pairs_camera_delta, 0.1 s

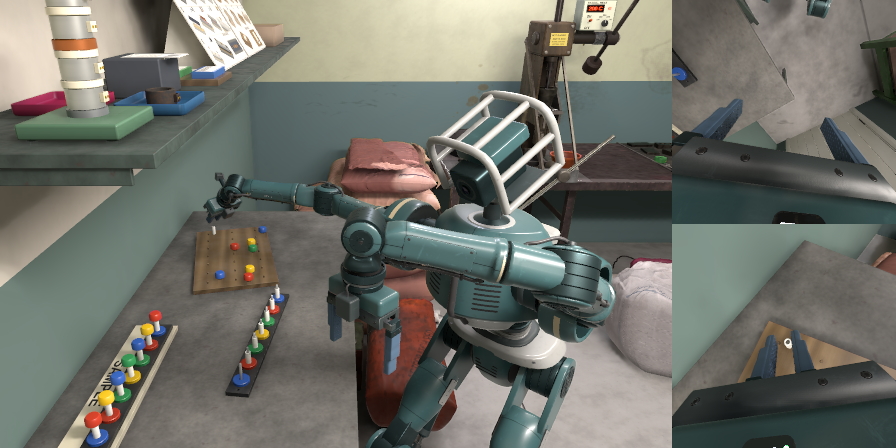R -418 -20 1752, -50 46 73, 68 -31 66, 21. L 42 203 841, 0 92 40, 70 28 -66, 110. Base. Camera 752, 0 -92 -40

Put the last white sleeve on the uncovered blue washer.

R: position x=-3 y=+5 z=+8 rotation rx=+0.1 ry=+0.4 rz=+0.2 | L: position x=+0 y=+0 z=+0 rotation rx=+0.0 ry=+0.0 rz=-0.1 | base forward=+0 left=+0 turn_left=+0.0
